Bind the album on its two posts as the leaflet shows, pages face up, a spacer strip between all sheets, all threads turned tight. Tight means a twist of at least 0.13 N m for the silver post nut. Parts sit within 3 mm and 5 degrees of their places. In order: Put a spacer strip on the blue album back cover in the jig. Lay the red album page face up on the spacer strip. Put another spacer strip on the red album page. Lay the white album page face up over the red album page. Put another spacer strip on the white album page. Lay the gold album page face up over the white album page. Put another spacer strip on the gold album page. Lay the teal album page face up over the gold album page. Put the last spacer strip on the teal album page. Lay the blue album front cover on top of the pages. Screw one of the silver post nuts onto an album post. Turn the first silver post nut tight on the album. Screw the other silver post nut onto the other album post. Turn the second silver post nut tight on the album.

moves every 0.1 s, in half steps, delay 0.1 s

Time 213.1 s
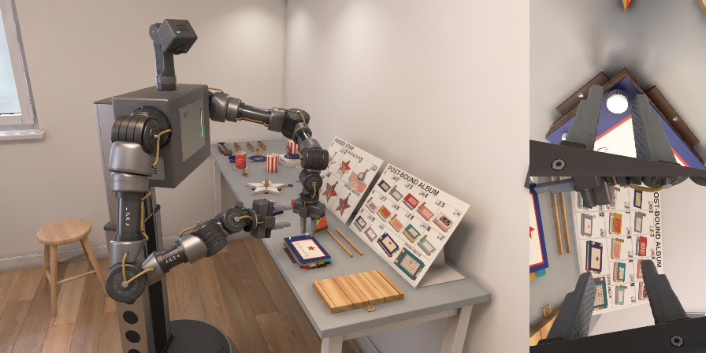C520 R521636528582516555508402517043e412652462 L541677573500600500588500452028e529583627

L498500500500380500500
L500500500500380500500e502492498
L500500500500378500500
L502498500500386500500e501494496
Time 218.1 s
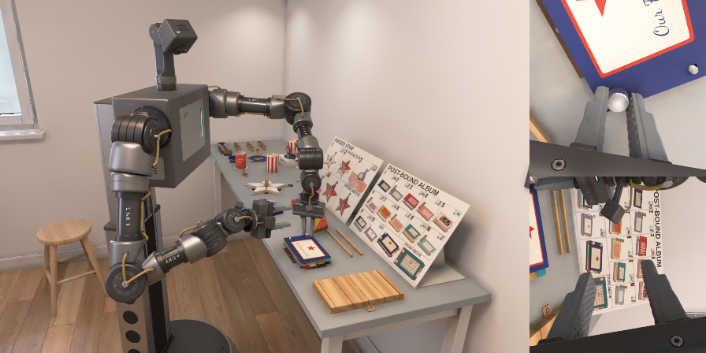C520 R521636528582516555508402517043e412652462 L540677572500600500406500534018e530567619

L501498504500514500500e501502504
L501498504500512500500
L501498504502512500500
L501498504502512500500
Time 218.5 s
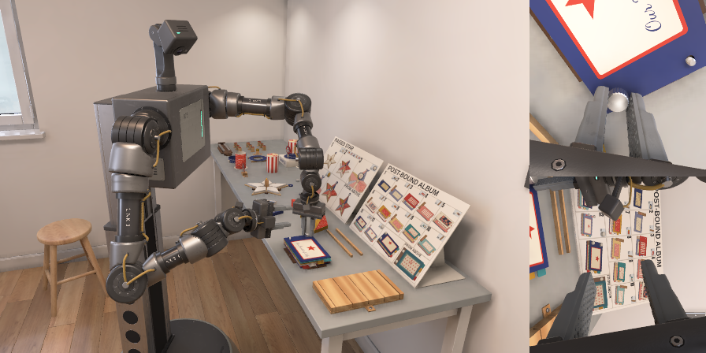C520 R521636528582516555508402517043e413652462 L540677572500600499410500543018e530568619

L501498504502512500500
L501498504500512500500
L501498504500512500500
L501498504502512500500
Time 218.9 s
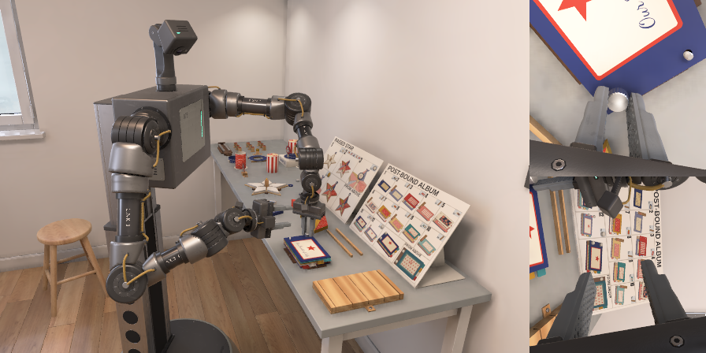C520 R521636528582516555508402517043e413652462 L540677572500600500414500550018e530568619

L501498504502512498500
L501498504502512498500
L501498504500512500500
L501498504500512500500e501506506
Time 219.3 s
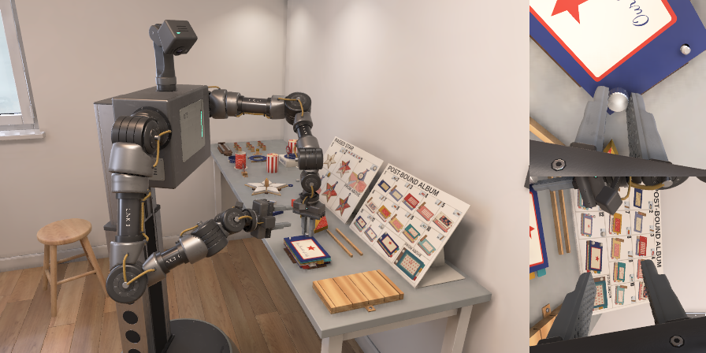C520 R521636528582516555508402517043e413652462 L540677572500600500418500557018e530567619

L501498504500512500500
L501498504502512500500
L501498504502512500500e500506502
L500498502502512500500
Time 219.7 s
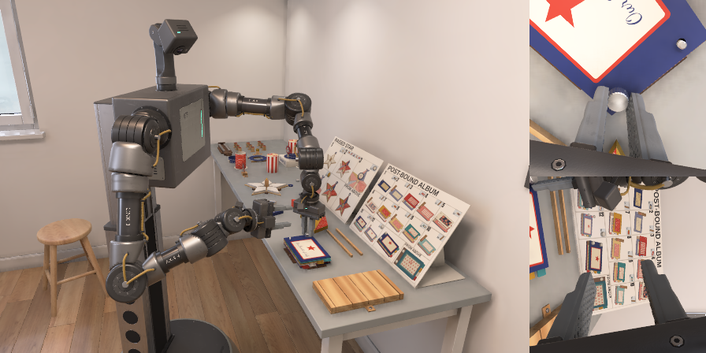C520 R521636528582516555508402517043e412652462 L540677572500600500423500563018e530568619

L500500500500496500500e500498498
hold
hold
hold
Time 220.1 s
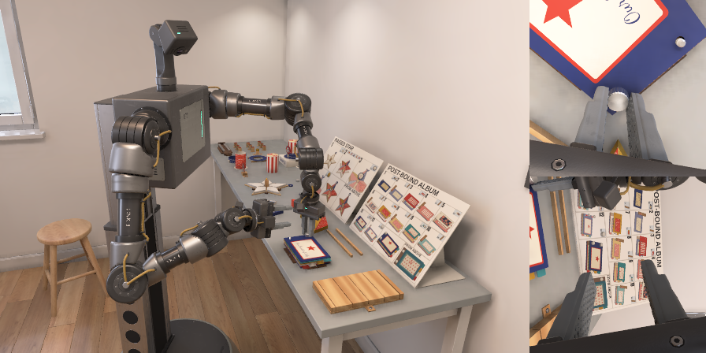C520 R521636528582516555508402517043e413653462 L541677572500600500423500564018e530568619

hold
L500500500500500500513
hold
hold
hold
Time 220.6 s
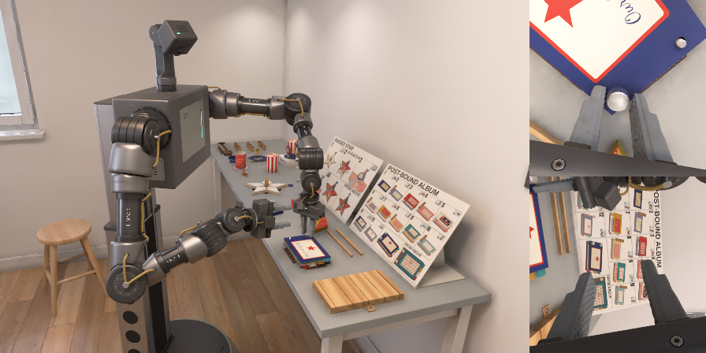C520 R521636528582516555508402517043e413653462 L541677572500600500423500564030e530568619

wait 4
L498482502500498500503
L500464508500496500500
L500448531500488500500
L498446562500478500500
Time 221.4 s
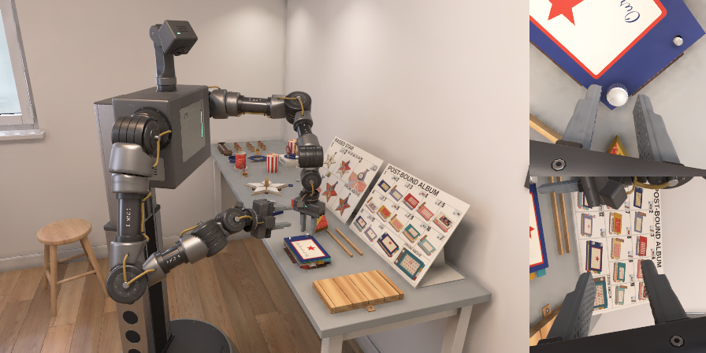C520 R521636528582516555508402517043e413653462 L541674573500600500422500563031e530565620

L500460598500466500500
L501480626500460500500
L501496643498458502500e482504641
L502498647500458502500e472512643
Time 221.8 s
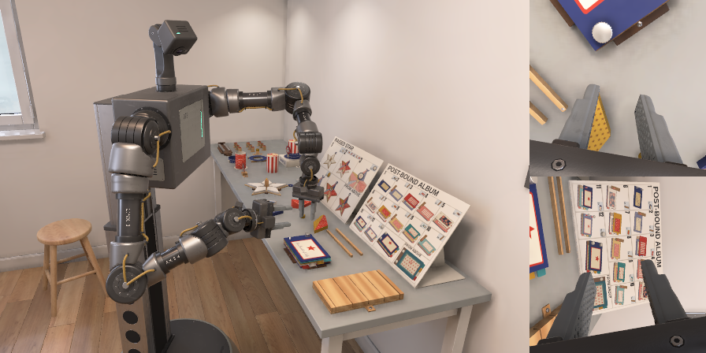C520 R521636528582516555507402517043e413652462 L541666590500600500411500546034e530559638

L501500645500458500500
L499502645500456500500
L499502645500456500500e443514628
L502500647500456502500e435516622
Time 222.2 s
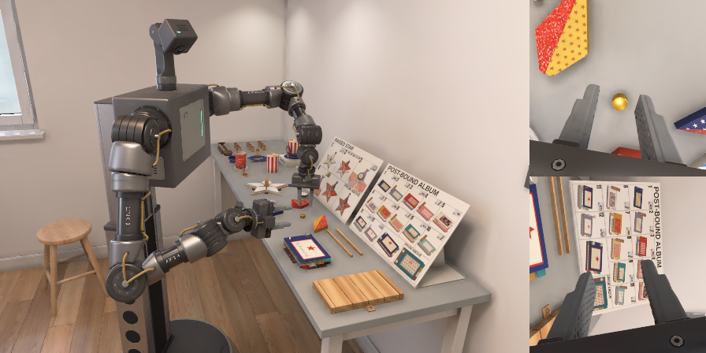C520 R521636528582516555508402517043e412652462 L541666618500600499402500519034e523561665

L502500647502458502500
L501500645502458500500
L501500645502456500500
L499500643500456500500
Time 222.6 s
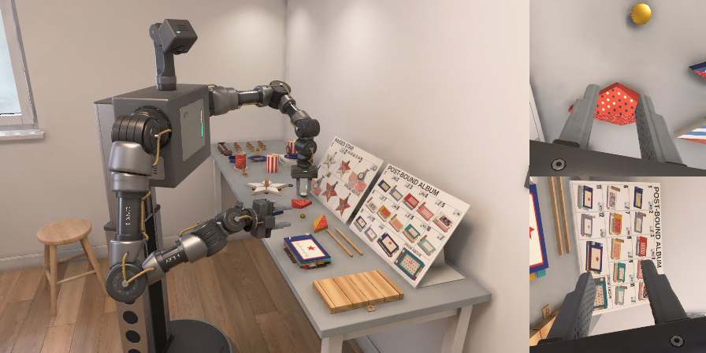C520 R521636528582516555508402517043e412652462 L541666647500600500401500489034e510563688

L499500645500456500500
L501500645500458500500
L502500647502458500500
L501500643502458500500
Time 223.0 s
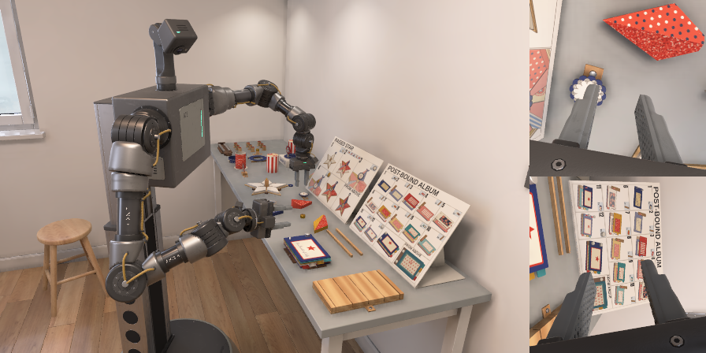C520 R521636528582516555507402517043e412652462 L542666675500600499408499460034e496564701

L501500645502458500500
L501500643500458500500
L501502643500458500500
L500508641502456500500
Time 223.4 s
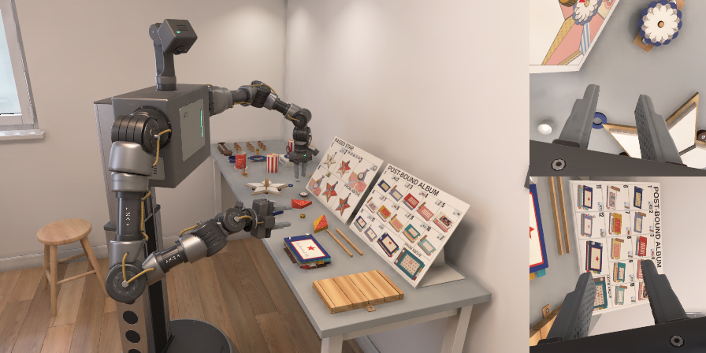C520 R521636528582516555508402517043e412652462 L542666704500600499423499436034e489566707

L501526626502458500500
L501546604502460500500
L502556571502468500500
L502554540502478500500
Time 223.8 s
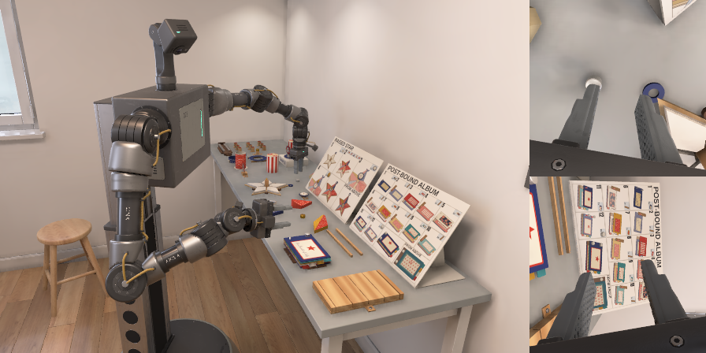C520 R520636528582516555508402517043e412652462 L542670729500600499445499417034e492572704

L503536516502488500500
hold
hold
hold
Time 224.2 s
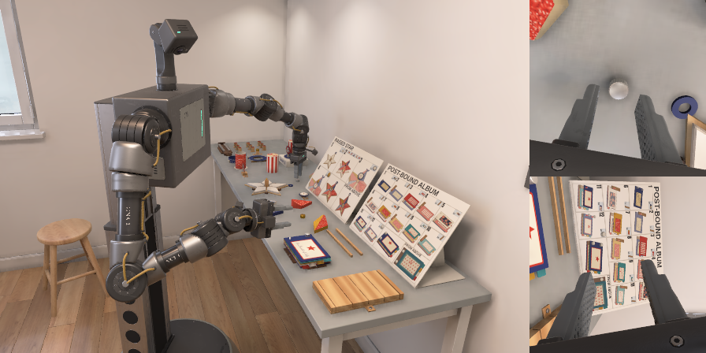C520 R521636528582516555508402517043e412652462 L542678734500600500454500411034e497580700

hold
hold
hold
L502500498
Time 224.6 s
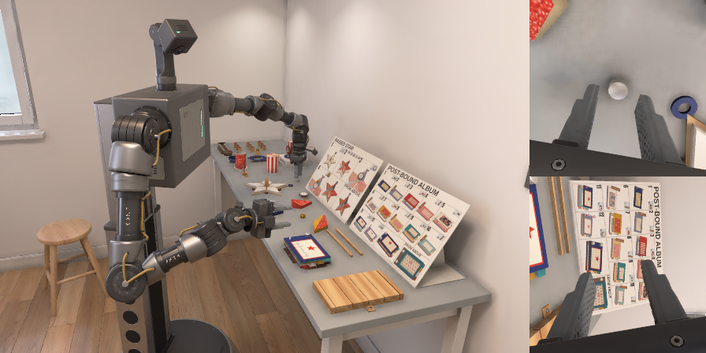C520 R521636528582516555508402517043e412652462 L542678734500600500454500411034e497580700

hold
hold
hold
L498508500
L498514500
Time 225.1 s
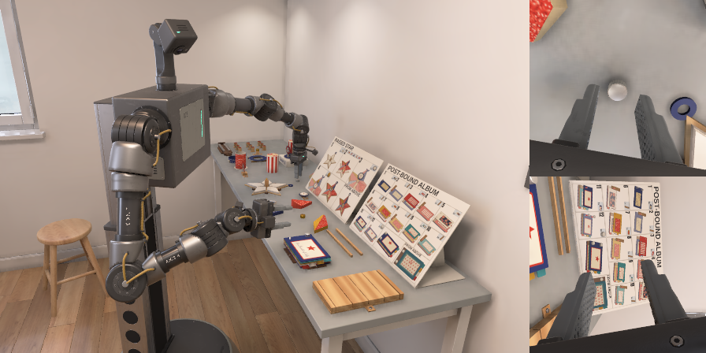C520 R521636528582516555508402517043e412652462 L542678734500600500454500411034e497580700

L498524500
L500526500
L498524500
L500514500
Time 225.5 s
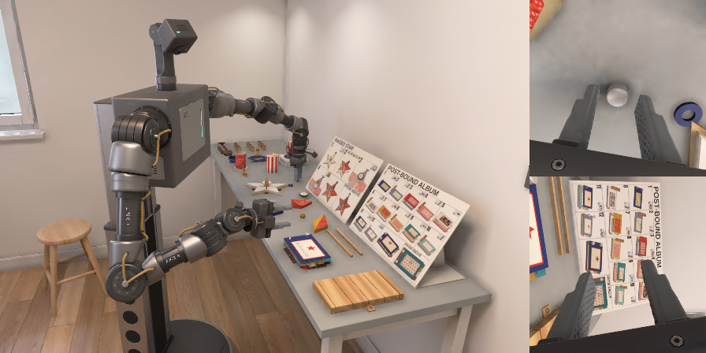C520 R521636528582516555508402517043e412652462 L542682734500600500454500411034e498583698

L500506500
hold
hold
hold
hold
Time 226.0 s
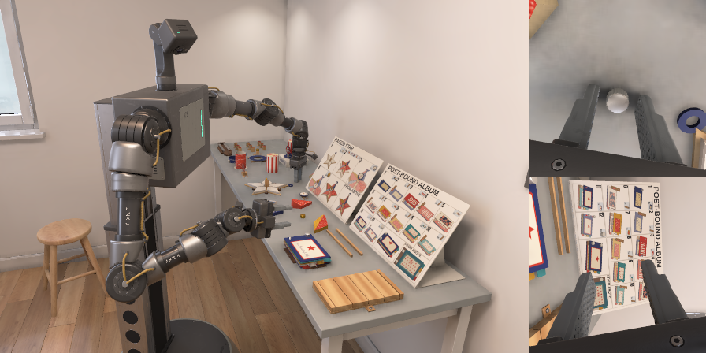C520 R521636528582516555508402517043e412652462 L542684734500600500454500411034e498585697

hold
L498498500
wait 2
L500500500
hold
L500500500500502500465
hold
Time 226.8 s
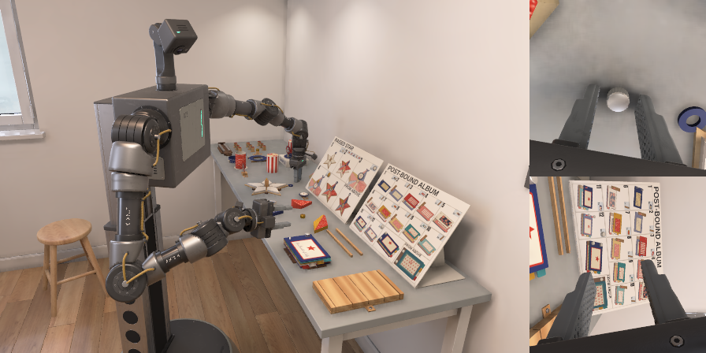C520 R521636528582516555508402517043e412652462 L542684734500600500454500411034e498585697

L500500500500500500500
hold
L500496500
L500482498
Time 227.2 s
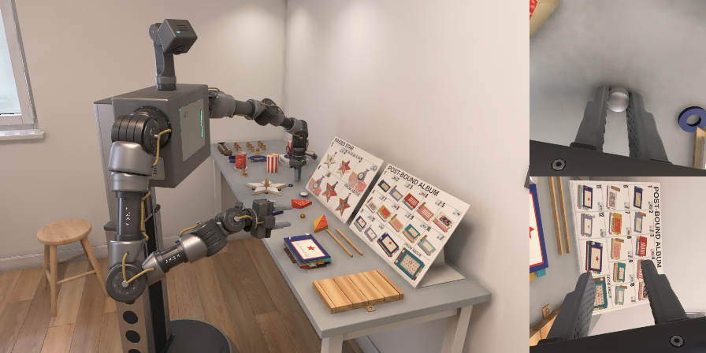C520 R521636528582516555508402517043e412652462 L542684734500600500454500411018e498585697

L499464494500498500500
L498436478500492500500
L493420456500484500500
L488430421500478500500
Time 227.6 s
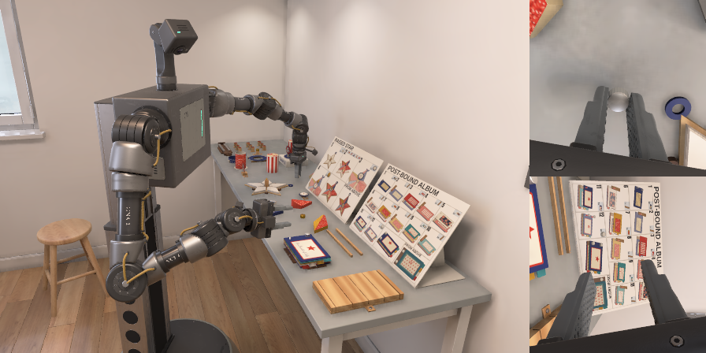C520 R521636528582516555508402517043e412652462 L542675732500600500457500410018e495578701

L482454391498474500500
L481478369498470502500
L482492361498470502500
L483500357498470502500e504498499
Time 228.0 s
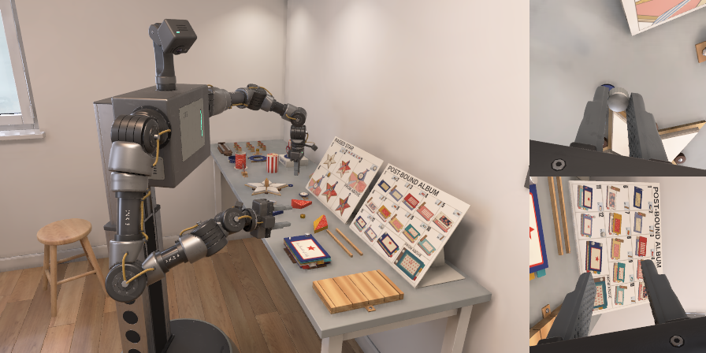C520 R520636528582516555507402517043e412652462 L538667711500600500474500403018e485570710

L480500355498470500500e515498493
L478500355498470500500e525500485
L478500353498470500500e536504476
L478502353498470500500e550510465
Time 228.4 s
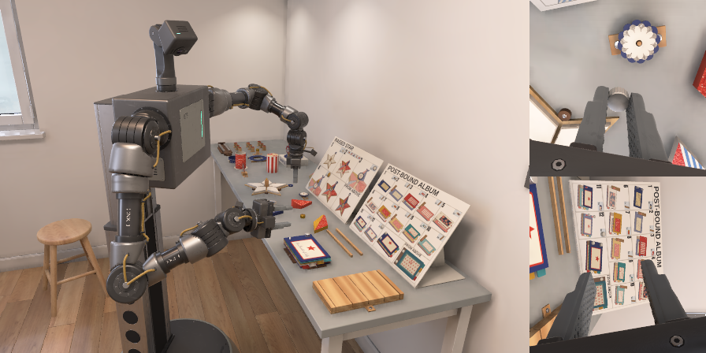C520 R521636528582516555508402517043e413653462 L535667683500600500494500400018e486569709

L480502355500472500500e564510452
L480502355500472502500
L480500355498470502500
L481498357498470500500
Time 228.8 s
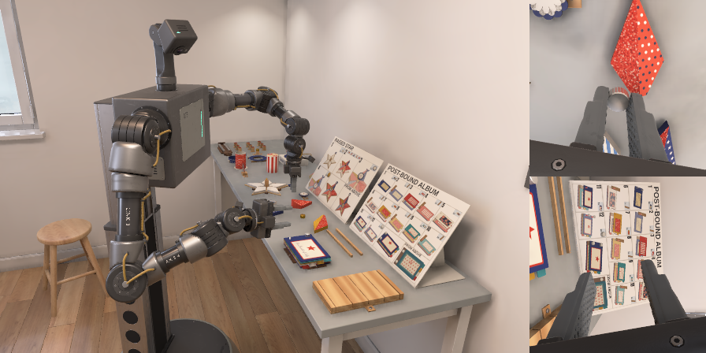C520 R521636528582516555508402517043e412652462 L531667654500600501513501401018e498571700

L483500357500470500500
L484500354500470500500e586500391
L487500356500470500500e583494377
L483498357500470500500e575488368
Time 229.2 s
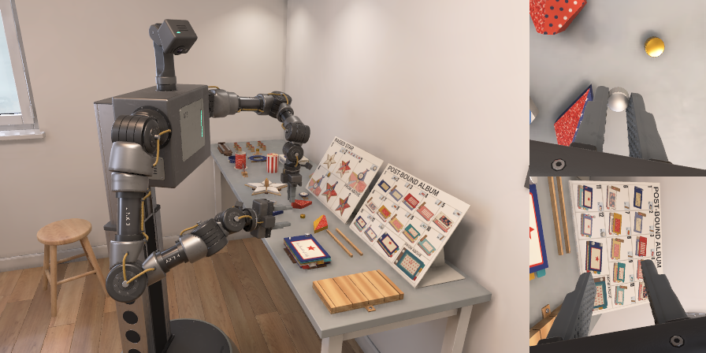C520 R521636528582516555508402517043e413652462 L527667626500600500533500406018e513574683

L477500358498470502500e564488364
L475498358498470500500e553492359
L475498358500470500500
L477498356500470500500e530496349
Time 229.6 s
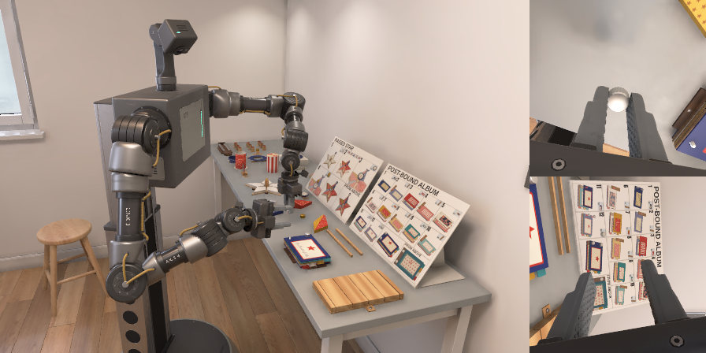C520 R521636528582516555508402517043e412652462 L523667598500600500551500414018e526572656

L479502359500470500500e519492353
L480508365500472500500e507502364
L481518379500474500500e496522380
L486526413500478500500e491532414
